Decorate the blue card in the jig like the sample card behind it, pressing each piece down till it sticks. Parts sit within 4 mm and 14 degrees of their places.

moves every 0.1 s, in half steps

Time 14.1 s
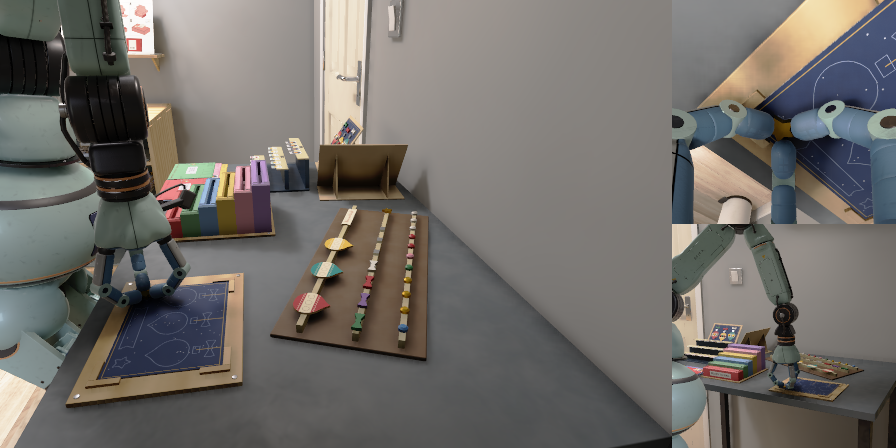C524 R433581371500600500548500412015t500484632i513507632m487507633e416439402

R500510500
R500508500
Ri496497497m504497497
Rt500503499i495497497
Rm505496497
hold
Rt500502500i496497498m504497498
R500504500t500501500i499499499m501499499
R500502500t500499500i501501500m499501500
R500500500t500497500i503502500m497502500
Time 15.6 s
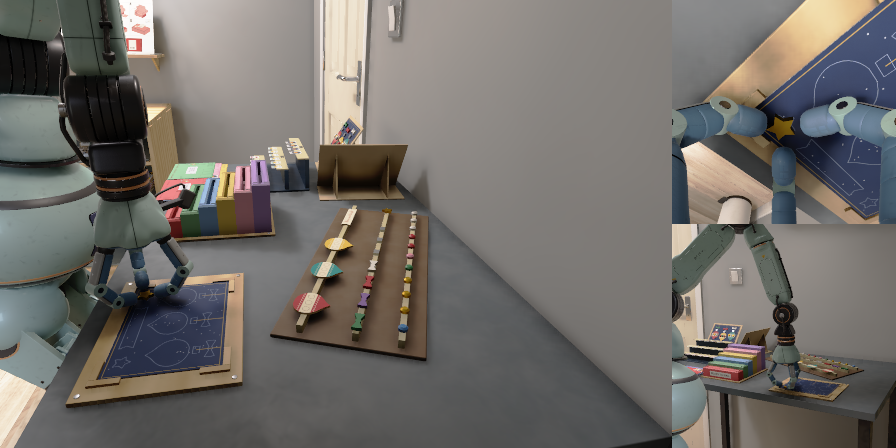C524 R433580371500600500548499412027t500478632i519511632m481511632e416439402

R509486485495500496500
R515490474491500494500
R512498481490500495500
R506506494491500496500
R500512500
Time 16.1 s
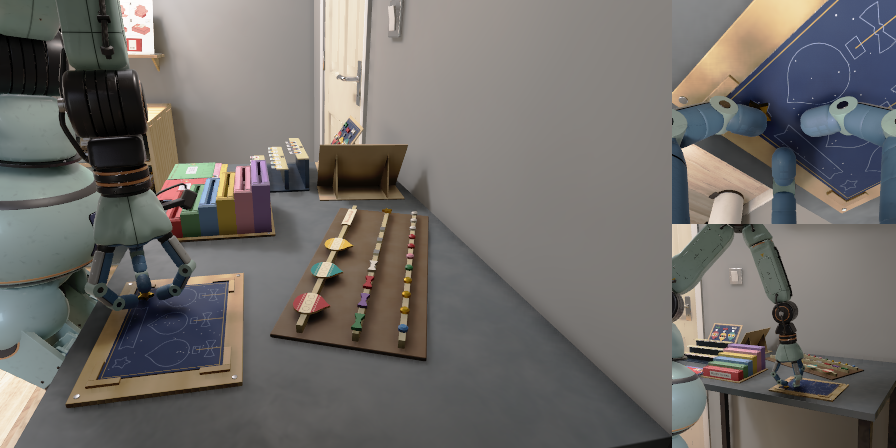C524 R435579367504600492548491413027t500478632i519511632m481511632e415438403

R500514500
R500510500
hold
Rt500498502
Rt500498503
hold
R502498499t500497504
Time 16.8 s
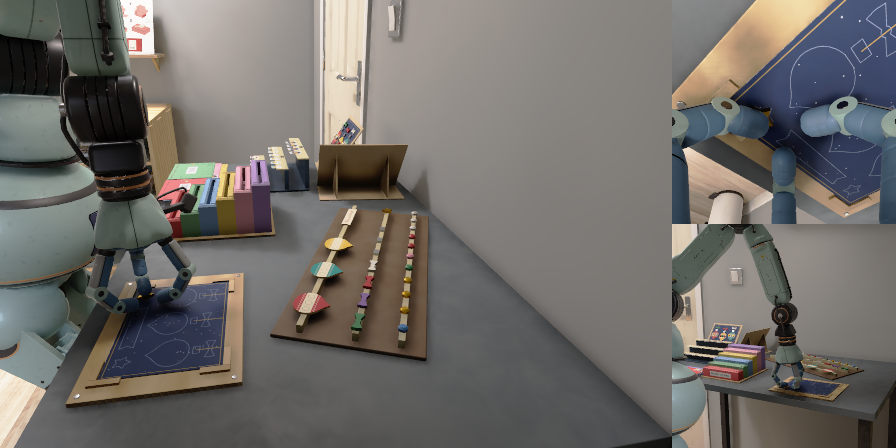C524 R435580367504600492548491413027t500480631i519511632m481511632e416439402

R501492497
R499482498t500497503
R502470503t500499501
R515458512500498500500t500501499
R529452524t500501498
